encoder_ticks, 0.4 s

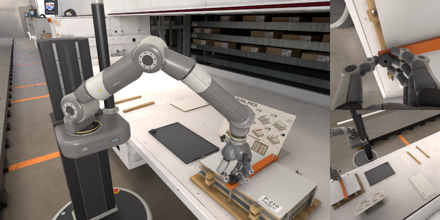R joints -38 50 15 82 -30 57 -33, 492 470 720, 0 0 -100, 26 97 0, 33, tips 0 -27 176, 30 22 177, 0 29 178, -30 20 177. Torso joints 623. Base. Camera 958 -152 1342, -78 49 -39, 54 84 -1
1618,2622,2213,2986,1706,2702,1669,33,0,-27,176,30,22,177,0,29,178,-30,20,177,623,0,0,2048

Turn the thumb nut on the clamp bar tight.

1533,2614,2088,2981,1836,2695,2174,19,0,-24,175,30,25,177,0,26,177,-30,23,177,623,0,0,2048
